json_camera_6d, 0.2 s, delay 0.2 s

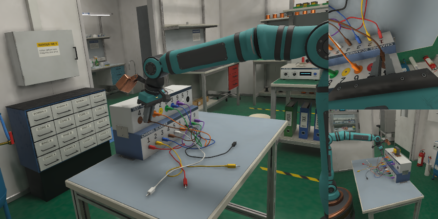R -69 36 1071, -19 87 45, -59 26 -76, 12. Camera 481, -9 -96 -26
{"arm": {"position": [-0.069, 0.036, 1.071], "rotation": [0.782, 0.414, -0.467, -0.593, 0.260, -0.762], "gripper": 0.012}}

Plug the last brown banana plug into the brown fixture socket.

{"arm": {"position": [-0.072, 0.035, 1.076], "rotation": [0.780, 0.415, -0.469, -0.595, 0.260, -0.760], "gripper": 0.000}}
